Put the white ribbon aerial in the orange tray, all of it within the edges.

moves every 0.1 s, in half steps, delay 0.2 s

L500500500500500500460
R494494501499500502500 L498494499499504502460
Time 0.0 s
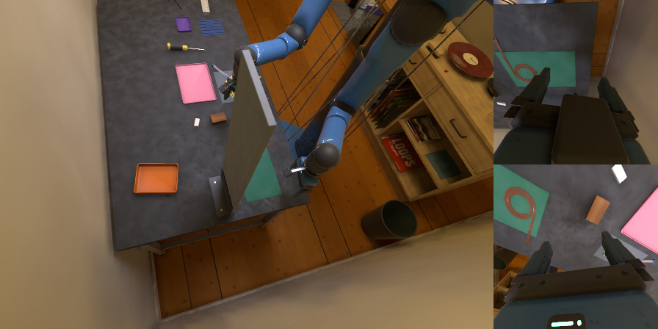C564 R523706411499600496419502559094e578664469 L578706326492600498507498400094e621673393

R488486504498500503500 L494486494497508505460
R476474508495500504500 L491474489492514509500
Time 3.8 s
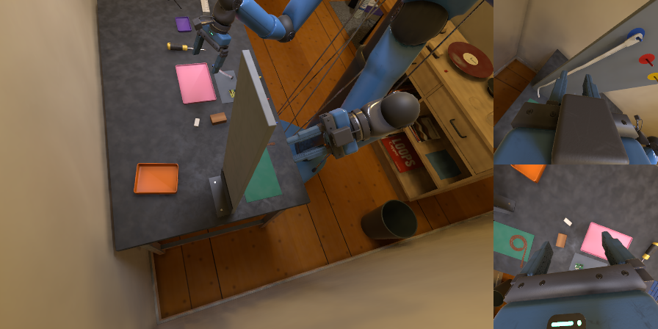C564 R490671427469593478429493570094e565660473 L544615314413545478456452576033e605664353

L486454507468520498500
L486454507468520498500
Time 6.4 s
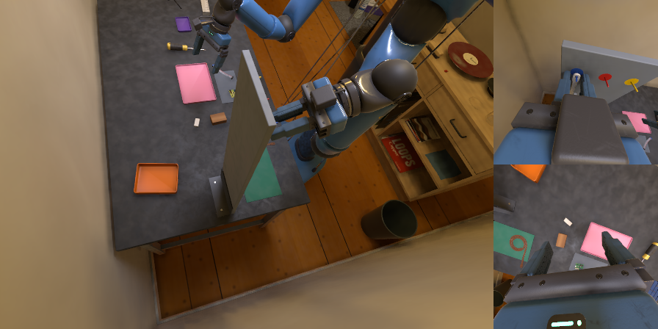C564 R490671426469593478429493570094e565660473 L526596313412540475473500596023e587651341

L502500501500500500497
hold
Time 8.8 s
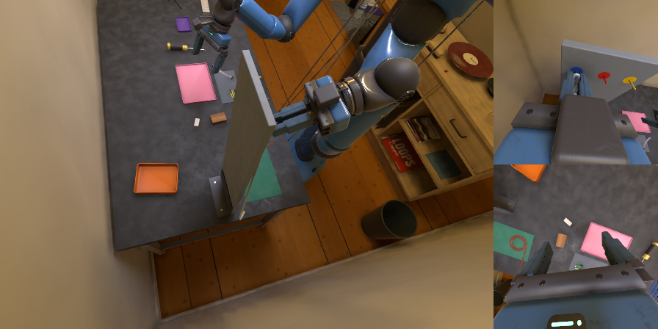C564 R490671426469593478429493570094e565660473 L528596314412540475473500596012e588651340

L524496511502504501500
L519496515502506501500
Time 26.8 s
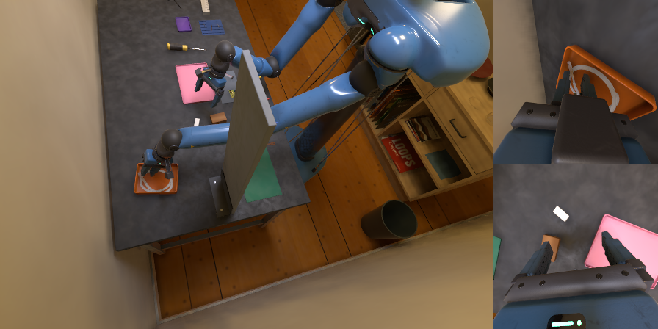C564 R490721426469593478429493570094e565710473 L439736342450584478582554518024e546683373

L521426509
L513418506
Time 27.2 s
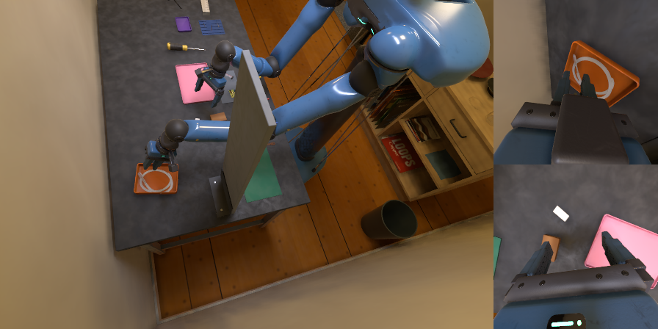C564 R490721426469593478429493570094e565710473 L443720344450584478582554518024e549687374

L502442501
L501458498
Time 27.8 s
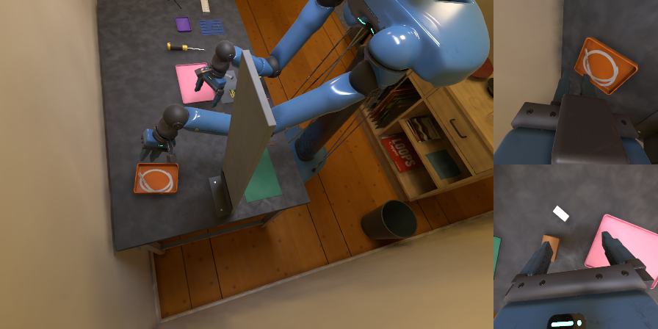C564 R490721426469593478429493570094e565710473 L443706344450584478582554518024e546683373

hold
hold
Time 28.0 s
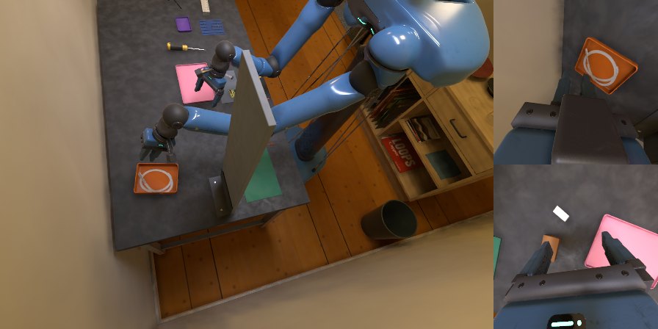C564 R490721426469593478429493570094e565710473 L443706344450584478582554518024e546683373

hold
hold
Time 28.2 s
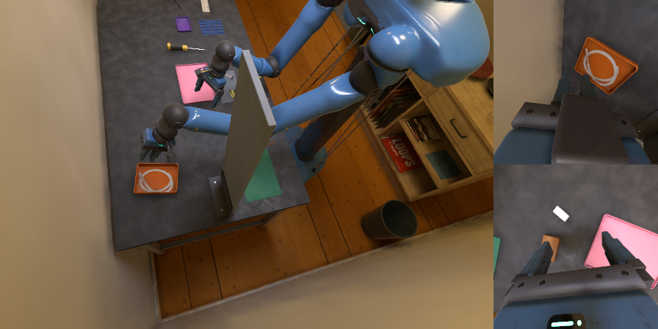C564 R490721426469593478429493570094e565710473 L443706344450584478582554518024e546683373

hold
hold
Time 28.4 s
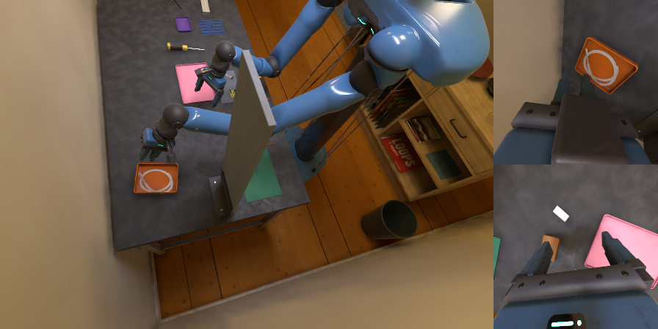C564 R490721426469593478429493570094e565710473 L443706344450584478582554518024e546683373

hold
hold
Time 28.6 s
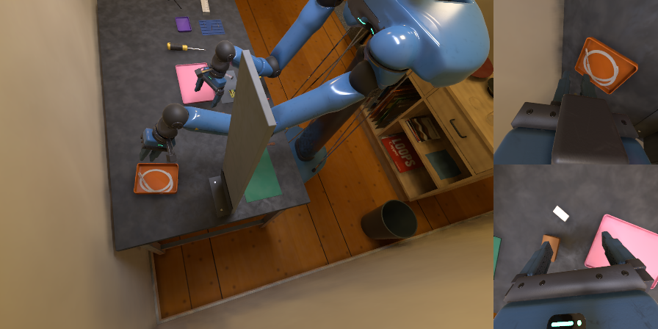C564 R490721426469593478429493570094e565710473 L443706344450584478582554518024e546683373

hold
hold
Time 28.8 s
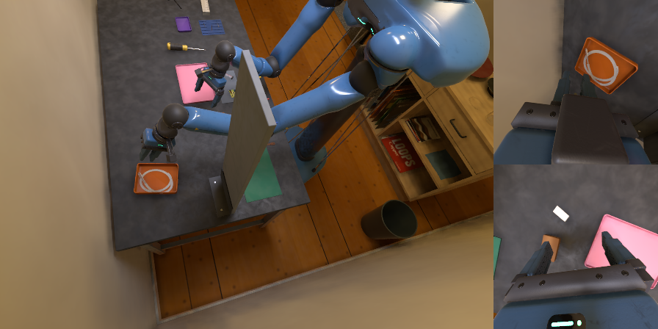C564 R490721426469593478429493570094e565710473 L443706344450584478582554518024e546683373

hold
hold
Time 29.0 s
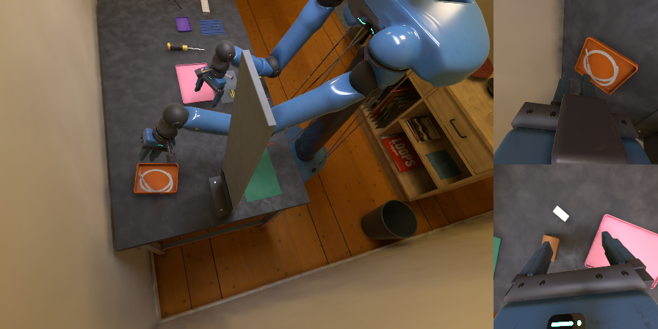C564 R490721426469593478429493570094e565710473 L443706344450584478582554518024e546683373

hold
hold
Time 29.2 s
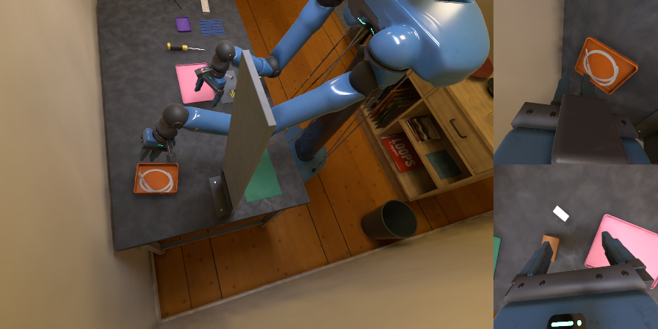C564 R490721426469593478429493570094e565710473 L443706344450584478582554518024e546683373

hold
hold
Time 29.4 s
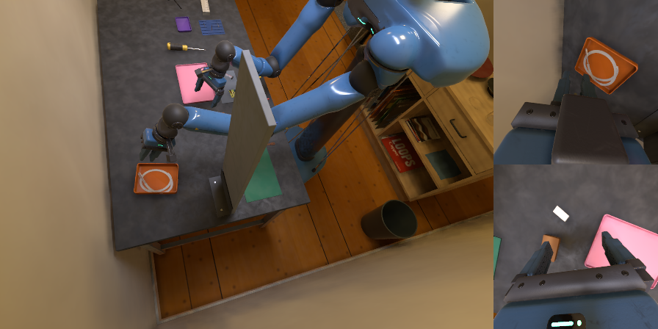C564 R490721426469593478429493570094e565710473 L443706344450584478582554518024e546683373

hold
hold
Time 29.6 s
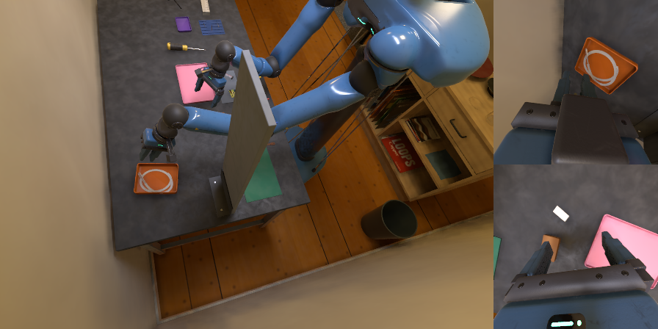C564 R490721426469593478429493570094e565710473 L443706344450584478582554518024e546683373

done
